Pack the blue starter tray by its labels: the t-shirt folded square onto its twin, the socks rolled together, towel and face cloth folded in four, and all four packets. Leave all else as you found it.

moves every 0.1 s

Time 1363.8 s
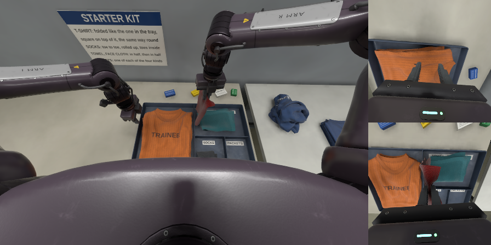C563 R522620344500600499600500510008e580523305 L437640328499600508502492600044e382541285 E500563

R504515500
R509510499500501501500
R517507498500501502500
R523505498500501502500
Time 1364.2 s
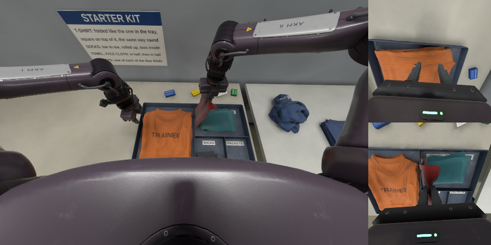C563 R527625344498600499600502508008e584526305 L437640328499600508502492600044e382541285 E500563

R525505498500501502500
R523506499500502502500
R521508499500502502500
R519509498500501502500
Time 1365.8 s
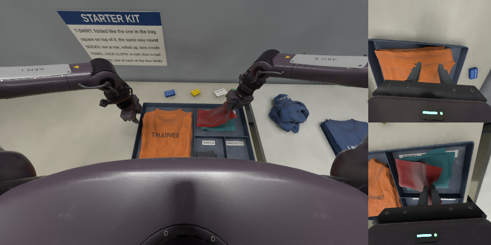C563 R559645344487599499599513500008e606539292 L437640328499600508502492600044e381541285 E500563

R517511498500500502500
R517511498e507513494
R518511499500501502500
R518510499
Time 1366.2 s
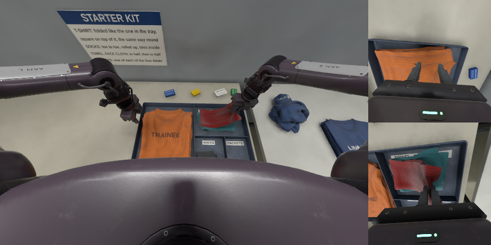C563 R566649344485599499599515499008e610543289 L437639328499600508502492600044e381541285 E500563

R518509499500500501500
R517509498
R515506499e504508497
R511504499e502508498
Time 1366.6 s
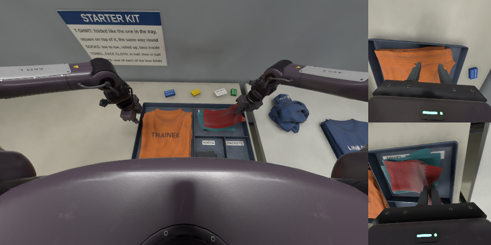C563 R573653344484599498599516500008e612546286 L437640328499600508502492600044e381541285 E500563

R506502498e500504500
Re499501502
hold
L499499499
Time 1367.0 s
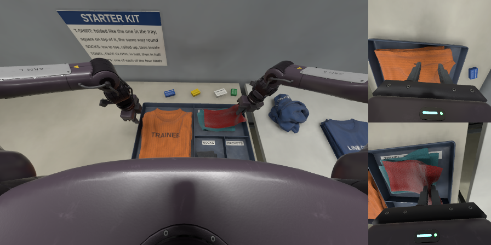C563 R574654344485599498599515500008e612546286 L437640328499600508502492600044e381541285 E500563

hold
hold
R499499499
R498499499
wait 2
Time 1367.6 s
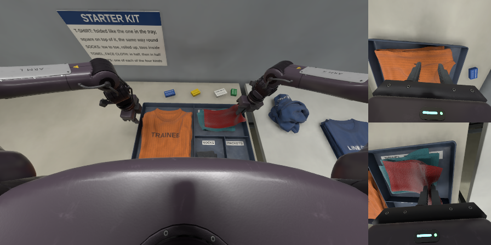C563 R574654344485599498599515500008e612546286 L437640328499600508502492600044e381541285 E500563

hold
R506500498
R513502498
R517503498
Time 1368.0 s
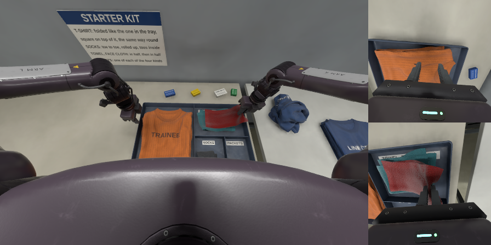C563 R578654343484599498599516500008e613547285 L437640328499600508502492600044e381541285 E500563

R516502498
R508500499500500498500
R497499499500500496500
R486497500501500495500
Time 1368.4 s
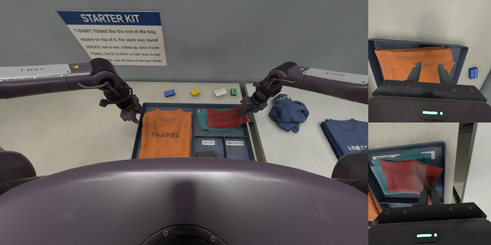C563 R579655343488599498599512500008e613547285 L437640328499600508502492600044e381541285 E500563

R480496501501500495500
R479497501501500494500
R480499501500500493500
R482501501500500492500
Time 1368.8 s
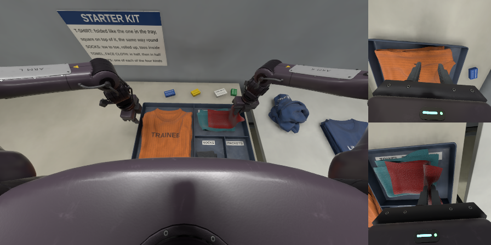C563 R571654344497600499600503500008e609546290 L437640328499600508502492600044e381541285 E500563

R483503500501500492500
R482504500501500492500
R483504500501500491500
R484505500501500491500
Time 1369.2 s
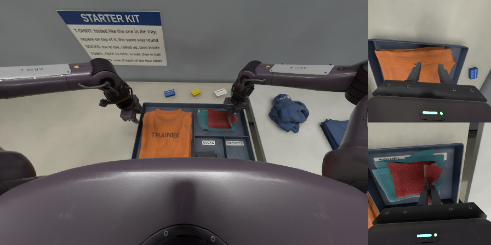C563 R563656345510599501599490500008e601547298 L437640328499600508502492600044e381541285 E500563

R484506500501500490500
R485506500501500490500
R485507500501500490500
R486509500501500491500
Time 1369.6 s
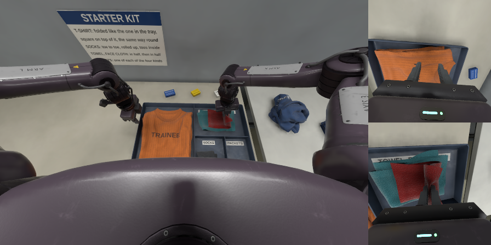C563 R557659345523597502597477500008e589550306 L437640328499600508502492600044e381541285 E500563

R487510500501500491500
R489511499501500491500
R491512499501500492500
R493511499501500494500
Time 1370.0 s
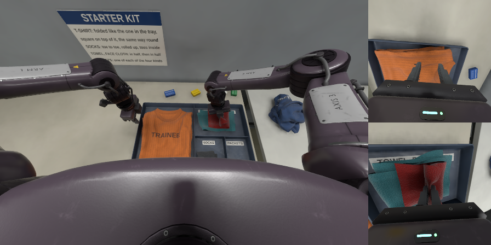C563 R552665345535594503594465499008e577554311 L437640328499600508502492600044e382541285 E500563

R495508500501500496500
R498504499
R500501499500500499500
hold
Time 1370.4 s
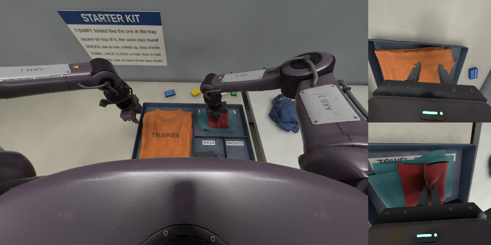C563 R551667346538592503592462499008e572557312 L437640328499600508502492600044e382541285 E500563

R501499499
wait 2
R502499499
R503499499
hold
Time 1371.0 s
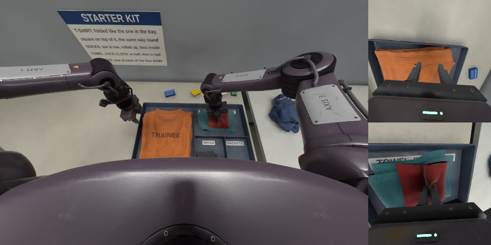C563 R551667346538592503592462499008e573557312 L437640328499600508502492600044e382541285 E500563

hold
hold
R497502499
R493504500500500499500
R491504500500500498500
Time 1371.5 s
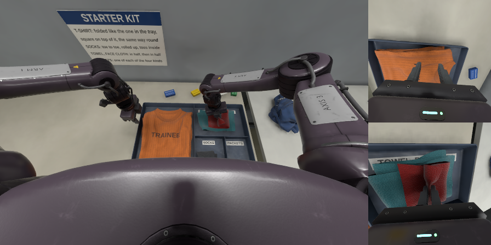C563 R550668346539592503592461499008e571558312 L437640328499600508502492600044e381541285 E500563

R492503499500500499516
R498501499
R504498499500500500528
R507496499
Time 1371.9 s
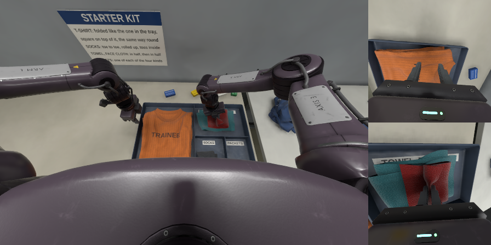C563 R548668346540592503592460499008e569558313 L437640328499600508502492600044e382541285 E500563

R507496499
R505497498
hold
hold
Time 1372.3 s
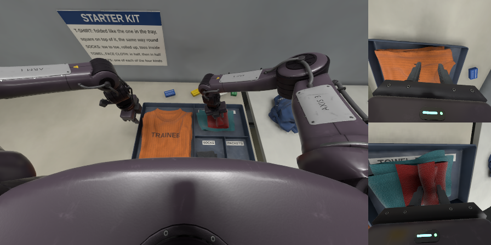C563 R550667346540592503592460499036e570557312 L437640328499600508502492600044e381541285 E500563

hold
hold
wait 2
R496499499
R491499499
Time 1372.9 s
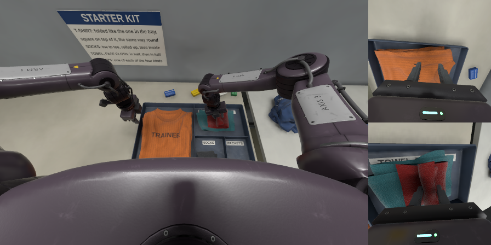C563 R549667346540592503592460499036e570558313 L437640328499600508502492600044e381541285 E500563

R485498499e485500503
R481497499
R479494500
R479493499
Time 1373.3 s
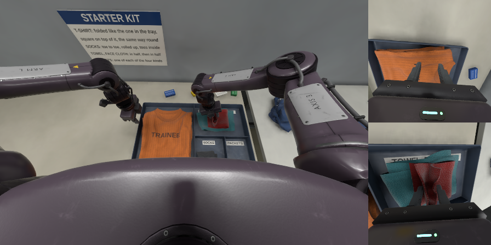C563 R541666346540592503592460499036e564558314 L437640328499600508502492600044e382541285 E500563

R482491499500500501500
R487489498500500502500
R491484499500500506500
R494480499500500509500
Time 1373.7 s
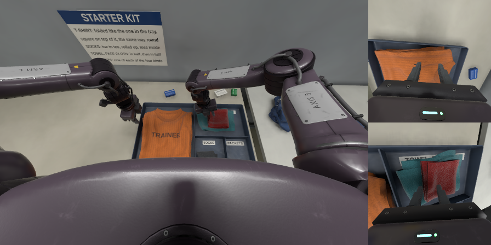C563 R535661346536593503593464499036e563555314 L437640328499600508502492600044e382541285 E500563

R497479499500500509500e518479498
R498479499499500509507e516478498
R500480501500500509500e517482495
R502481503501500508514
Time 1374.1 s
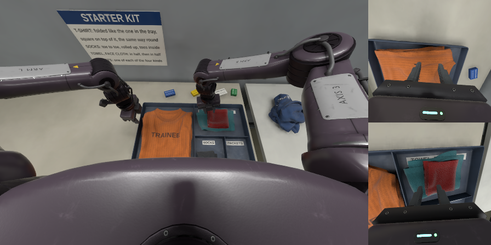C563 R533652346523597503597477499039e572546313 L437640328499600508502492600044e382540285 E500563

R505483506501500508500
R506484509501500508507
R509485512501499508500
R509486514501499508503
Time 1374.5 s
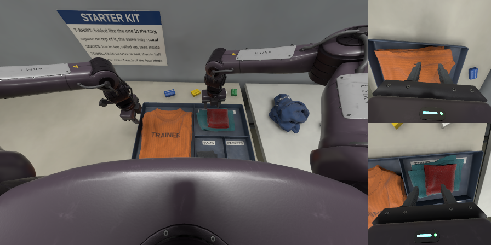C563 R535645351511599504599489500057e581542309 L437639328499600508502492600044e381540285 E500563

R509489512501500506500
R507492509501500504500
R504496504
R502498500500500501500
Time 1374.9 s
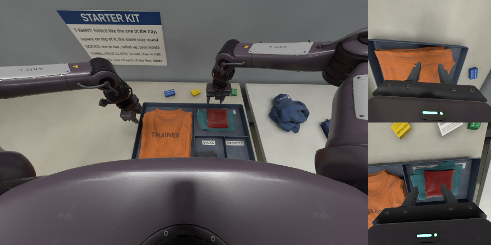C563 R538641355504600505600496500060e586541307 L437639328499600508502492600044e381540285 E500563

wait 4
R500500498
hold
hold
hold
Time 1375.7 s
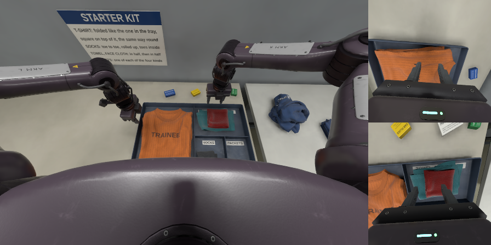C563 R538642355504600505600496500060e586541307 L437639328499600508502492600044e381540285 E500563

B501503500
B504514500
B507529500
B510540500
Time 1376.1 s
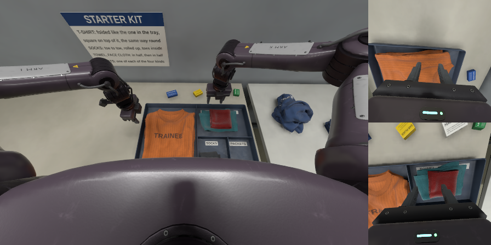C563 R537642355503600505600497500060e585541307 L436639329498600508502492600044e380540285 E500563

B511545500
R495499500 B511543500
B509534500
B505519500
